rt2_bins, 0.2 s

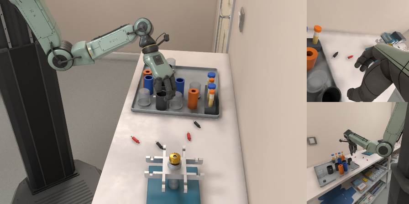R 403 408 131, 1 0 -100, 100 -7 1, 61, tips 19 16 148, 31 96 150, 9 97 150, -13 49 80. Base. Camera 1317 -233 883, -68 44 -58, 54 84 0

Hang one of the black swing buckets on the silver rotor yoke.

0 101 143 122 128 128 122 119 128 128 128 128 128 128 128 128 128 128 128 128 128 128 128
